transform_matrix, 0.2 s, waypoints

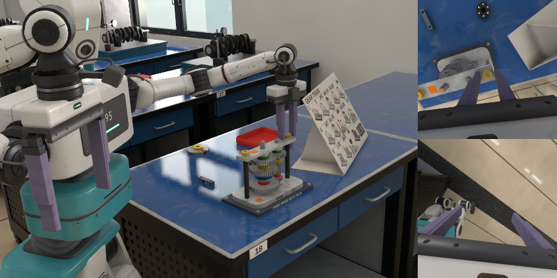R 333 -384 397, 0 0 -100, 0 -100 0, 128. L 462 548 184, 0 0 -100, 60 80 0, 36. Base. Camera 769 -944 731, -34 88 -34, 94 34 -6
right matrix: 1.000 -0.002 0.000 0.333 -0.002 -1.000 0.000 -0.384 0.000 0.000 -1.000 0.397; gripper: 0.128
left matrix: -0.804 0.595 0.004 0.462 0.595 0.804 0.003 0.548 -0.001 0.005 -1.000 0.184; gripper: 0.036
base: 0.000 0.000 0.000

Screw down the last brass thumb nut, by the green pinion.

right matrix: 1.000 -0.001 0.000 0.332 -0.001 -1.000 0.000 -0.385 0.000 0.000 -1.000 0.397
left matrix: -0.857 0.515 -0.004 0.462 0.515 0.857 -0.001 0.548 0.002 -0.003 -1.000 0.184; gripper: 0.013
base: -0.001 0.000 0.000
